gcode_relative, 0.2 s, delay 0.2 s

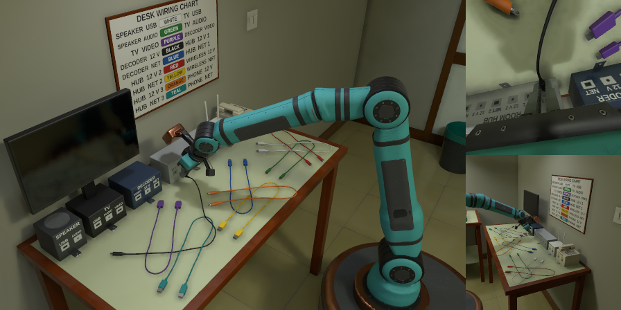R 790 -301 57, 40 -34 -85, 66 75 0, 10. Base. Camera 723 928 915, -8 -84 -54, -100 9 0

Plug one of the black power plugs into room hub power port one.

G91 G1 X0.0 Y0.0 Z0.0 A0.0 B0.0 C0.0 S0.0
